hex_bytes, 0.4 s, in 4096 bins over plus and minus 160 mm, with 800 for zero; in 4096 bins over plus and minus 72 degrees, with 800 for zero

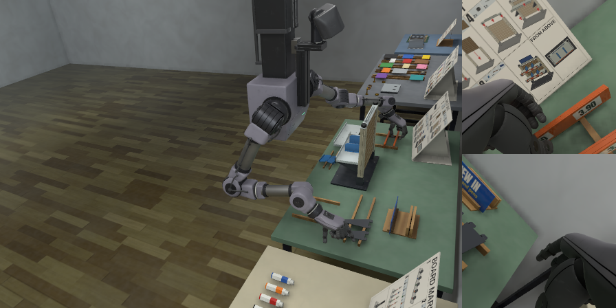R 314 1010 1047, 17 96 -23, 89 -25 -37, 64, tips 15 -7 124, 25 100 126, 5 43 74, -11 40 66, -27 37 59. L 882 1053 1910, -1 100 0, -87 -1 49, 26, tips 15 -26 124, 22 -67 125, 5 -67 126, -11 -40 66, -27 -38 60. Base. Camera 1095, -5 49 87, 99 10 0

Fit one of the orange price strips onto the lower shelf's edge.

800800800800800800561800800800800800800800800800800800800800800800802804821800800800C497FF7D980080381B800800827800800800800800800800800800800
